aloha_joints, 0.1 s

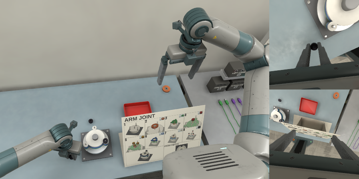R joints 101 39 -64 114 -67 115 -97, 486 -190 470, 0 0 -100, 0 -100 0, 128. L joints 59 59 -84 130 -115 85 44, 425 288 66, -1 0 -100, -45 -89 0, 25. Torso joints 800. Base. Camera 59 170 1079, 54 -24 -80, -29 -95 9
[1.037, 1.035, -1.462, 2.261, -2.001, 1.476, 0.769, 0.19, 1.762, 0.673, -1.123, 1.993, -1.172, 2.009, -1.697, 1.00, 0.800, 0.000, 0.000, 0.000]

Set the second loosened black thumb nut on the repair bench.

[1.015, 1.034, -1.544, 2.212, -2.074, 1.379, 0.304, 0.00, 1.762, 0.673, -1.123, 1.993, -1.172, 2.010, -1.697, 1.00, 0.800, 0.000, 0.000, 0.000]
